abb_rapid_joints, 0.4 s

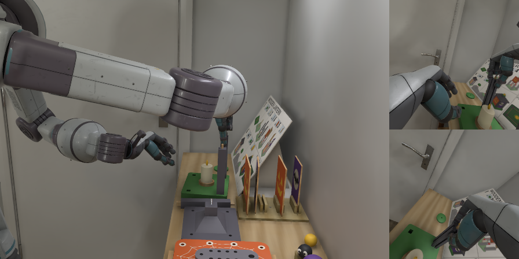R joints 83 0 -89 69 73 -45 1, 689 353 993, 6 4 -100, 35 93 6, 9, tips 21 37 153, 24 77 155, 9 55 78. L joints 4 46 -38 131 -42 -100 139, 487 332 940, 78 14 -61, -7 -95 -31, 33, tips 21 -31 153, 30 -85 155, 6 -85 154. Torso joints 561. Base. Camera 335 -972 1414, 17 95 -27, 98 -17 2
T_ROB_R: MoveAbsJ [83.5,-0.2,-88.9,69.1,72.7,-45.3,1.0], vmax, fine, tool0;
T_ROB_R: g_MoveTo 9.5;
T_ROB_R: Set_thumb [21.0,36.6,152.6];
T_ROB_R: Set_index [23.5,77.4,154.7];
T_ROB_R: Set_middle [8.9,55.5,78.3];
T_ROB_L: MoveAbsJ [4.4,45.7,-38.4,130.6,-41.9,-99.6,138.7], vmax, fine, tool0;
T_ROB_L: g_MoveTo 33.5;
T_ROB_L: Set_thumb [21.5,-31.2,153.0];
T_ROB_L: Set_index [30.1,-85.0,154.6];
T_ROB_L: Set_middle [5.8,-85.1,154.5];
Set_torso [561.1];
Set_base [0.0,0.0,0.0];

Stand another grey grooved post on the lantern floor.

T_ROB_R: MoveAbsJ [83.6,-0.3,-88.8,69.1,72.8,-45.4,1.0], vmax, fine, tool0;
T_ROB_R: g_MoveTo 12.2;
T_ROB_R: Set_thumb [21.0,34.7,152.7];
T_ROB_R: Set_index [23.4,79.8,154.8];
T_ROB_R: Set_middle [8.8,55.5,78.3];
T_ROB_L: MoveAbsJ [16.5,32.2,-41.4,127.7,-34.2,-112.4,121.3], vmax, fine, tool0;
T_ROB_L: g_MoveTo 33.8;
T_ROB_L: Set_thumb [21.7,-31.2,153.0];
T_ROB_L: Set_index [30.3,-85.1,154.6];
T_ROB_L: Set_middle [5.9,-85.4,154.5];
Set_base [0.0,-0.1,0.0];
